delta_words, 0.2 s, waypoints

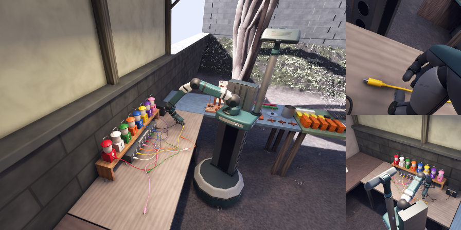R 92 935 1401, 12 97 20, 81 3 -58, 11, tips 18 29 106, 17 65 108, 7 43 74. Base. Camera 1752, 1 51 86, 100 -2 0

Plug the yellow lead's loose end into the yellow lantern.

R right 3 down 15 near 2 tipnear 2 ccw 3 close 1t500500500i500500500m500500499 B500500500
